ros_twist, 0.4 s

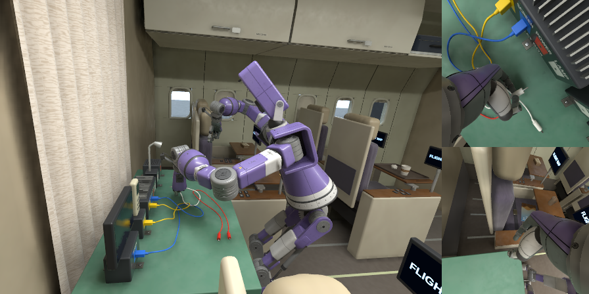R 423 -297 193, 28 25 -93, -31 -89 -34, 13, tips 15 27 124, 15 67 125, 6 44 74, -10 40 66. L 551 66 39, 13 -75 -65, 11 -64 76, 0, tips 19 -36 105, 19 -56 108, 6 -45 63, -10 -43 56. Base. Camera 335 1083 569, 1 -96 -29, -100 -3 6

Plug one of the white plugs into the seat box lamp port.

right_twist: {linear: {x: 0.000, y: 0.000, z: 0.000}, angular: {x: 0.00, y: 0.00, z: 0.00}}
right_gripper: {position: 0.013}
right_thumb: {thumb_x: 0.000, thumb_y: 0.000, thumb_z: 0.000}
right_index: {index_x: 0.000, index_y: 0.000, index_z: 0.000}
right_middle: {middle_x: 0.000, middle_y: 0.000, middle_z: 0.000}
right_ring: {ring_x: 0.000, ring_y: 0.000, ring_z: 0.000}
left_twist: {linear: {x: 0.096, y: 0.015, z: 0.000}, angular: {x: -0.01, y: 0.05, z: 0.11}}
left_gripper: {position: 0.000}
left_thumb: {thumb_x: 0.000, thumb_y: 0.000, thumb_z: 0.000}
left_index: {index_x: 0.000, index_y: 0.000, index_z: 0.000}
left_middle: {middle_x: 0.000, middle_y: 0.000, middle_z: 0.000}
left_ring: {ring_x: 0.000, ring_y: 0.000, ring_z: 0.000}
cmd_vel: {linear: {x: 0.000, y: 0.000}, angular: {z: 0.000}}
